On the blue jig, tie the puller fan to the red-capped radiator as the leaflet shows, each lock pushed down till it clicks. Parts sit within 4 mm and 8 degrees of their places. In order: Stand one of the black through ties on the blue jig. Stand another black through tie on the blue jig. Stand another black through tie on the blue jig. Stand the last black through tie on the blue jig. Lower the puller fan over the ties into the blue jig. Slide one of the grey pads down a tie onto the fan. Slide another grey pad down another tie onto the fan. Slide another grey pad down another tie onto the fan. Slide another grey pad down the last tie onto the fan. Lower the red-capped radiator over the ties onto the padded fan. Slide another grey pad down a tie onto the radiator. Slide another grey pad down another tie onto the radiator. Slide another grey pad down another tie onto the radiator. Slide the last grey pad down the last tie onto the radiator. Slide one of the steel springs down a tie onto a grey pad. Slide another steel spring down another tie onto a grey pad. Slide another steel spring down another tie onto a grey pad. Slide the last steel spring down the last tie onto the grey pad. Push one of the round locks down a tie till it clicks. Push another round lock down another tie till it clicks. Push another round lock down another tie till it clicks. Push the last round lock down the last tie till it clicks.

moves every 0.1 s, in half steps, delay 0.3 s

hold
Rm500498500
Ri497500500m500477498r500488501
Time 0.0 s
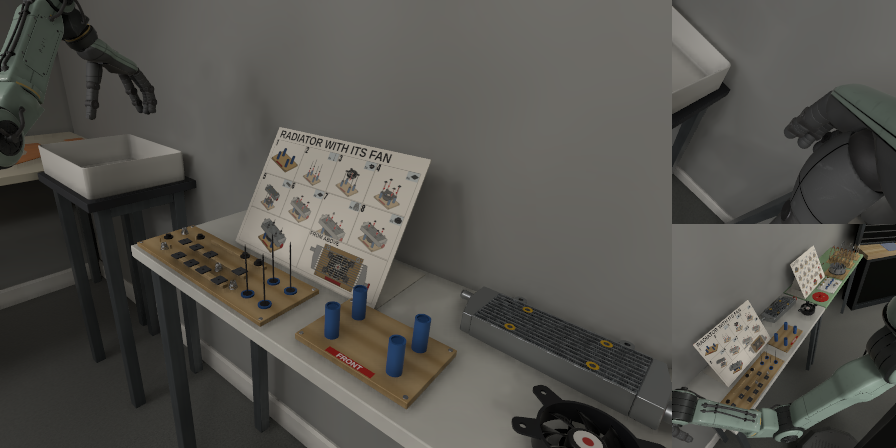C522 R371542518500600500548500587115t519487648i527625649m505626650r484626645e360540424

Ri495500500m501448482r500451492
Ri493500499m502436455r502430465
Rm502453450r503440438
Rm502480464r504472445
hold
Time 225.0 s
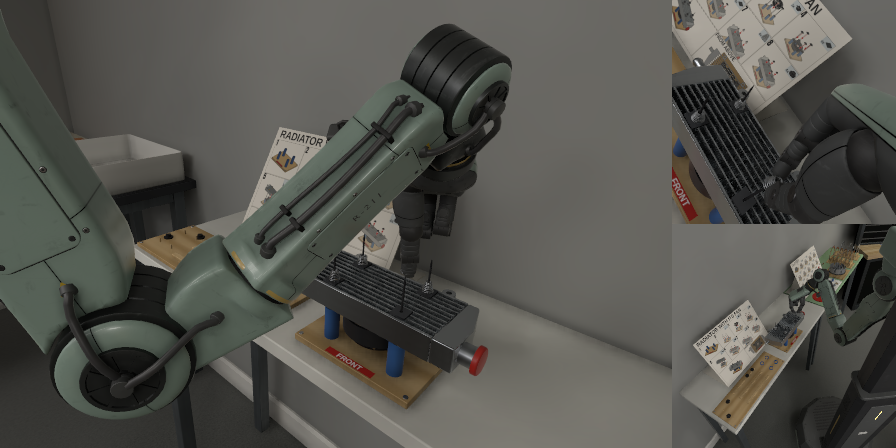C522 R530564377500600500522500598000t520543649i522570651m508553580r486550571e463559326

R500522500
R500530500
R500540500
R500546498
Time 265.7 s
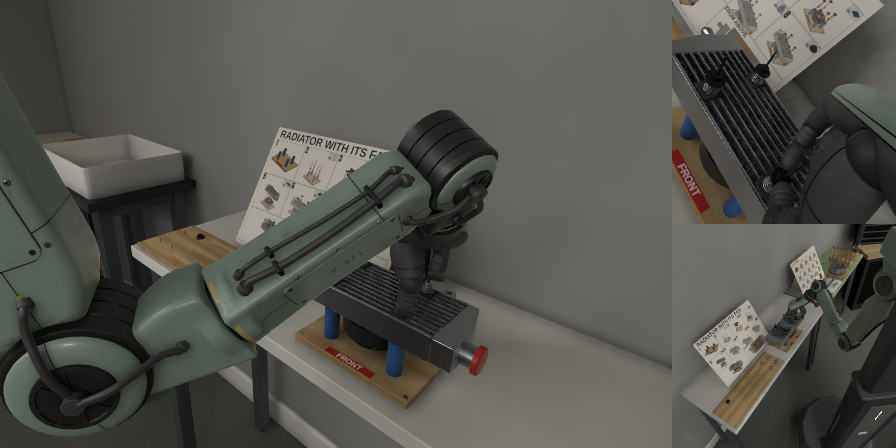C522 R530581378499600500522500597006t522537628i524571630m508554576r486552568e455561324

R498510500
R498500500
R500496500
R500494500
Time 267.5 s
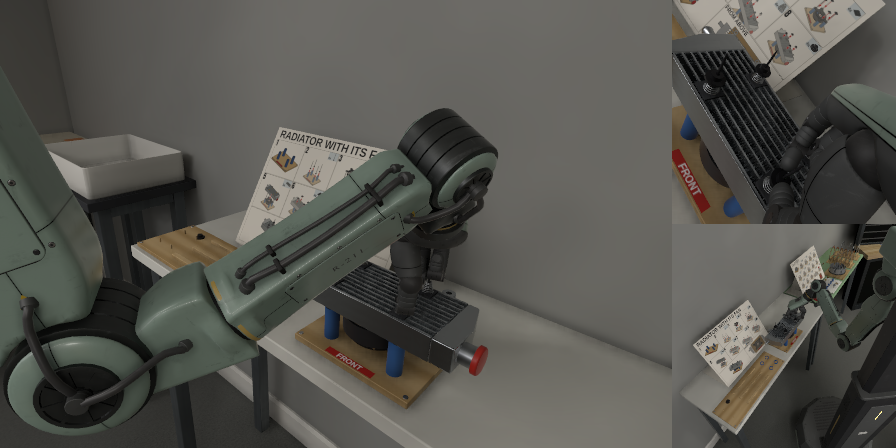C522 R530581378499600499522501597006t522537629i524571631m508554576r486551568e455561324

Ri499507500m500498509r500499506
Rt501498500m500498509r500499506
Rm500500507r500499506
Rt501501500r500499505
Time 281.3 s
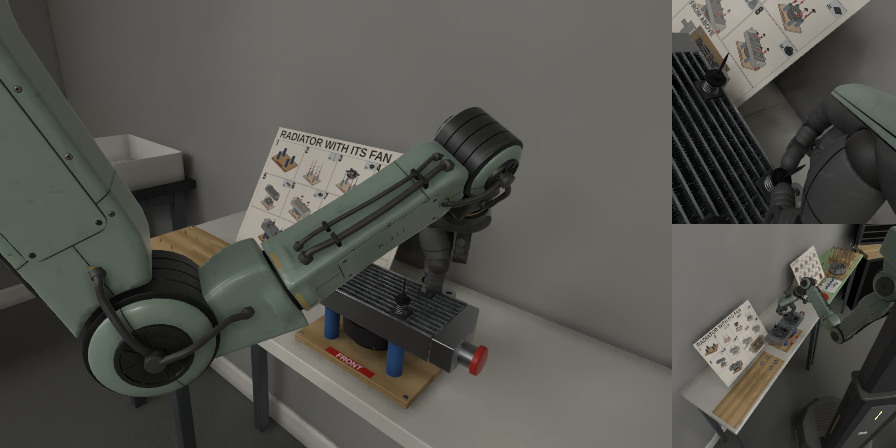C522 R542581391501600501522499597006t521537629i524571630m508554576r487551568e466557330

Rt502511495i502490495
Rt502513494i502489494
Rt501510495i501491495
Rt501503499i501497499
Rt500499500i501500500
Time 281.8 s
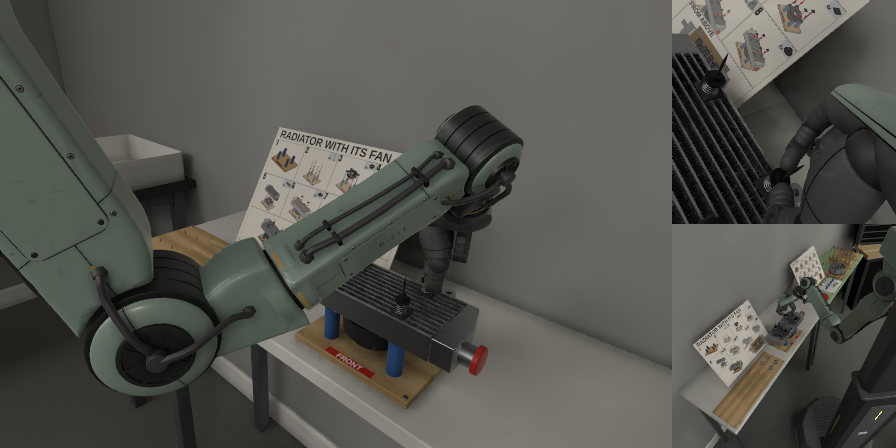C522 R542581391501600501522499597006t521537629i525570631m508554576r487552567e466557330

Ri500501500
Rt500499500i500502500
Rt500498500i499503500m500500501r500500501
Rt500496500i499507500m500499506r500498505
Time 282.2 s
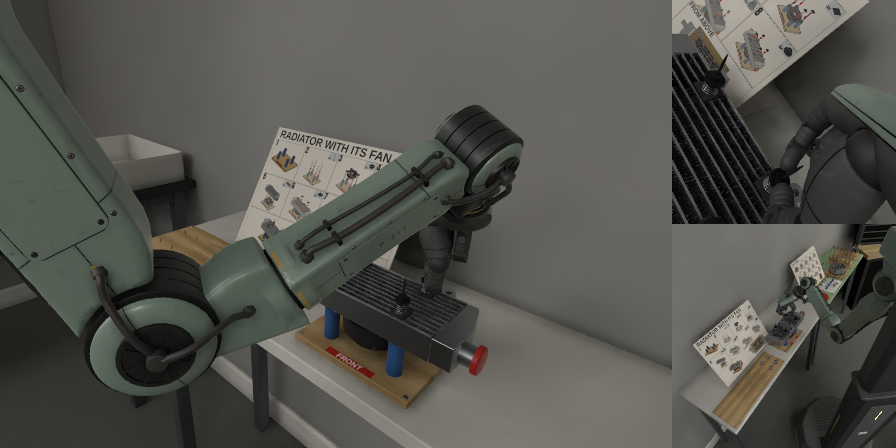C522 R542581391501600501522499597006t522537629i525570631m508554576r487552567e466557330

Rt501496499i499507499m500498509r500496508
Rt501498499m500498509r500497508
Rt501500500m499500507r500499507
Rt500501500m499501505r500500505
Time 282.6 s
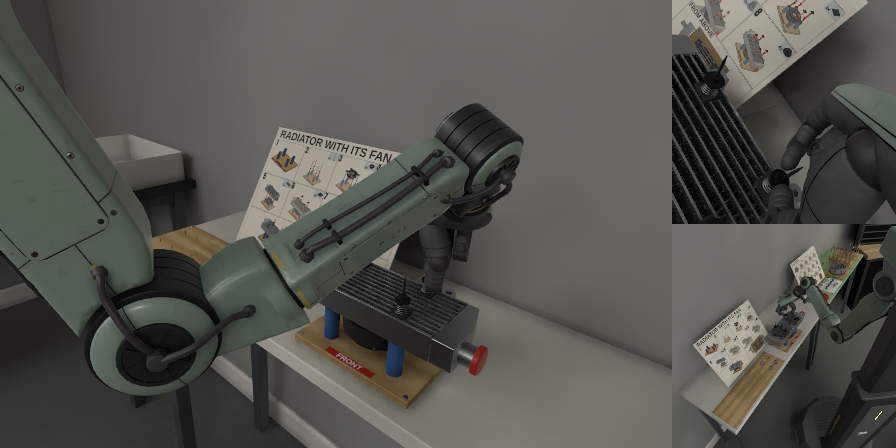C522 R542581391501600501522499597010t521535629i524574631m508554578r487552568e466557330

hold
hold
hold
R500496500
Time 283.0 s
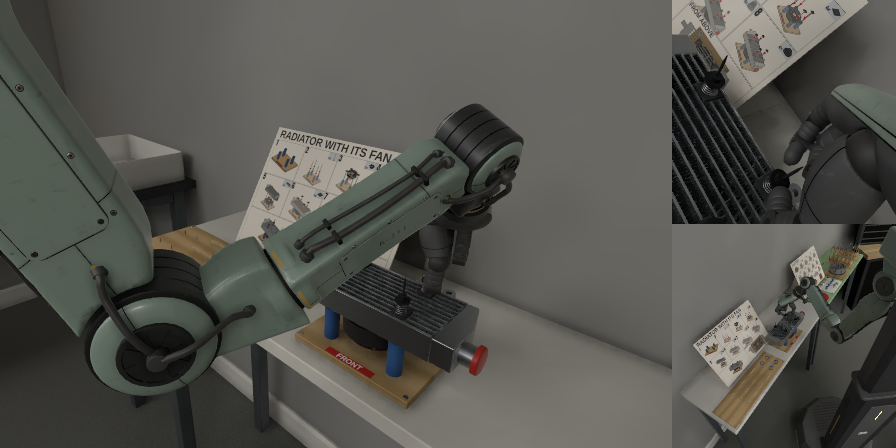C522 R542581391501600501522499597013t522533629i523579630m508552588r487549578e466557330

R500476500
R498454498
R492432491
R485420482
R469430465
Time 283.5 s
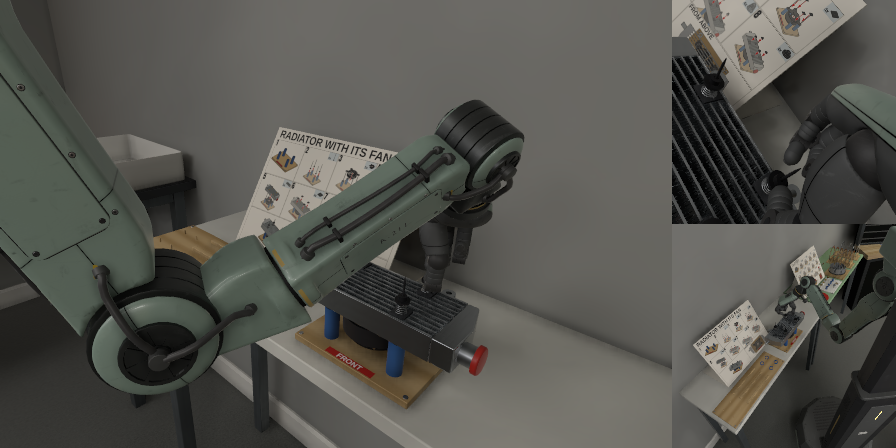C522 R542578391501600501522499597013t522534629i523579630m507553589r487548579e467557331

R459446452
R462464456
R472478470
R487488486
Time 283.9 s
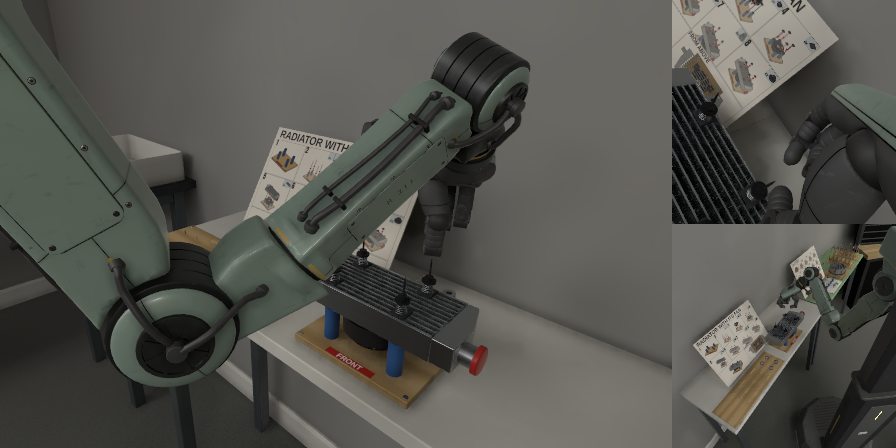C522 R538563387501600501523499597013t522534629i523579630m507553589r487549579e470556331

hold
hold
hold
hold
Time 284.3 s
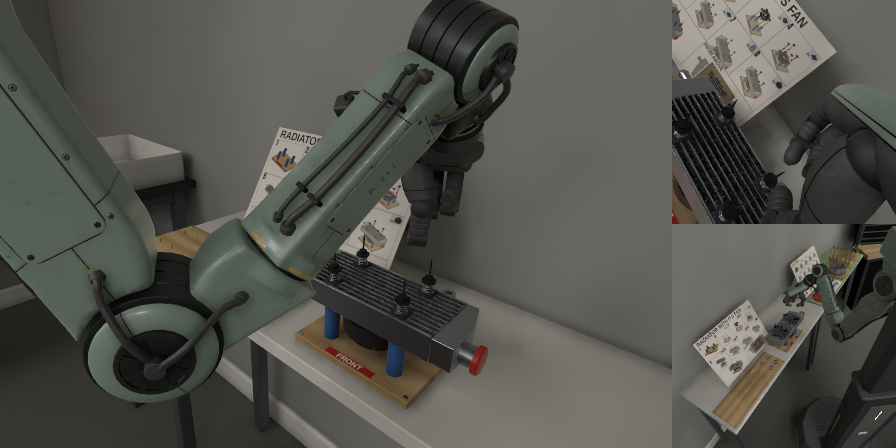C522 R532557380501600501523499597013t522534629i523579630m507553589r487549579e468557328

hold
hold
hold
hold
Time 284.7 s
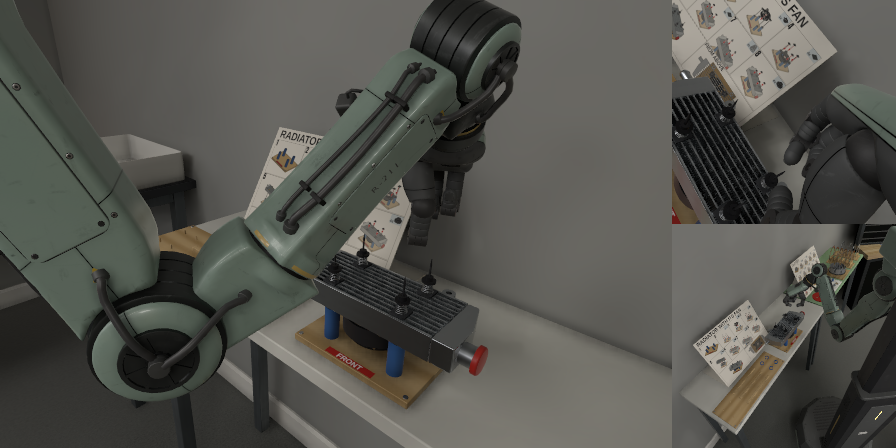C522 R532557380501600501522499597013t522534629i523579630m507553589r487549579e468556328

hold
hold
hold
hold
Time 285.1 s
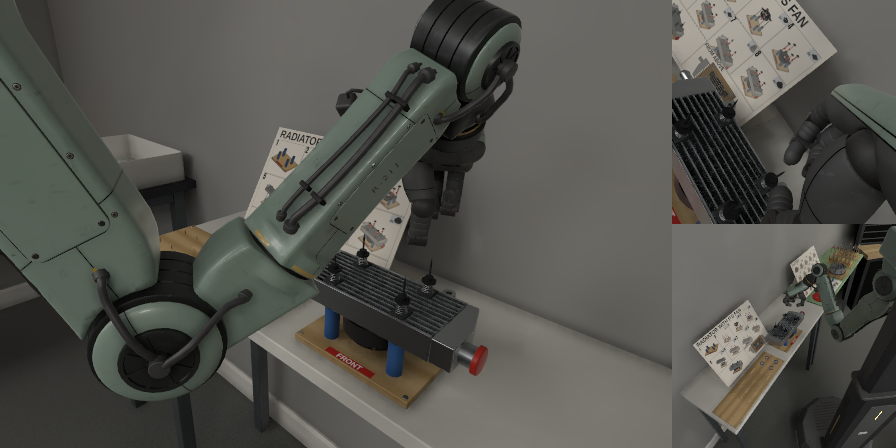C522 R532557380501600501522499597013t522534629i523579630m507553589r487549579e468556328

hold
hold
hold
hold
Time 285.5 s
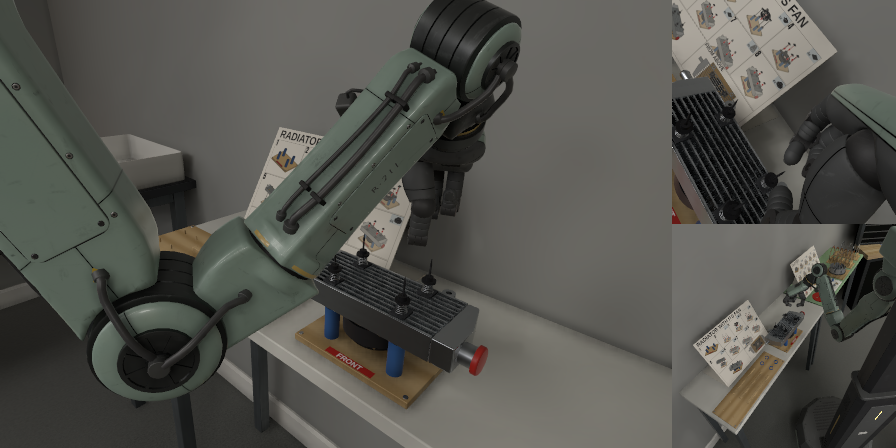C522 R532557380501600501522499597013t522534629i523579630m507553589r487549579e469556328

done
